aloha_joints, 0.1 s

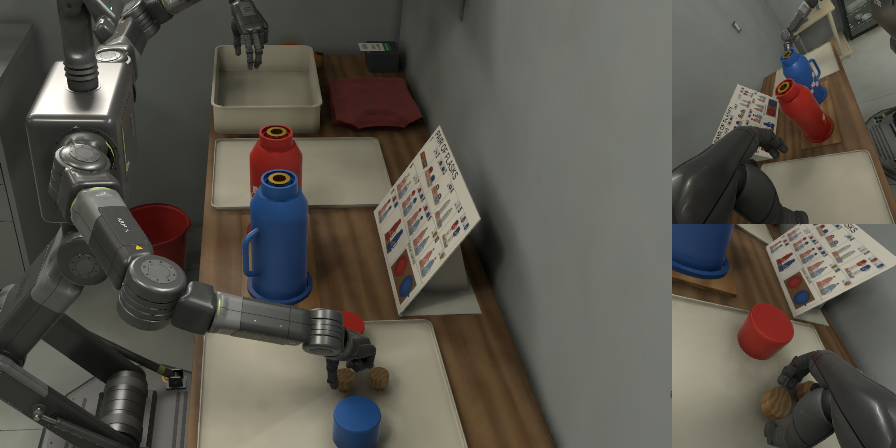R joints 74 64 -93 69 124 -47 -63, 510 -412 47, 0 0 -100, 65 76 0, 50, tips 15 15 124, 24 79 125, 6 80 125, -10 41 65, -21 39 59. L joints 95 89 -62 101 125 -95 -42, 325 405 371, 0 0 -100, -43 90 0, 76, tips 15 -1 124, 24 -92 125, 7 -93 125, -10 -40 65, -21 -39 60. Torso joints 318. Base. Camera 341 -1526 1181, 10 82 -57, 99 -10 4
[1.651, 1.554, -1.076, 1.771, 2.177, -1.653, -0.725, 0.79, 0.015, -0.001, 0.124, 0.024, -0.092, 0.125, 0.007, -0.093, 0.125, -0.010, -0.040, 0.065, -0.021, -0.039, 0.060, 1.287, 1.117, -1.626, 1.210, 2.170, -0.818, -1.107, 0.52, 0.015, 0.015, 0.124, 0.024, 0.079, 0.125, 0.006, 0.080, 0.125, -0.010, 0.041, 0.065, -0.021, 0.039, 0.059, 0.318, 0.000, 0.000, 0.000]

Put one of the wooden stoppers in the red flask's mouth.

[1.651, 1.554, -1.076, 1.771, 2.177, -1.653, -0.725, 0.79, 0.014, -0.001, 0.124, 0.024, -0.092, 0.125, 0.006, -0.093, 0.125, -0.010, -0.040, 0.065, -0.022, -0.039, 0.060, 1.270, 1.111, -1.621, 1.199, 2.177, -0.808, -1.120, 0.56, 0.015, 0.012, 0.124, 0.024, 0.080, 0.125, 0.006, 0.081, 0.125, -0.010, 0.041, 0.066, -0.021, 0.039, 0.059, 0.318, 0.000, 0.000, 0.000]
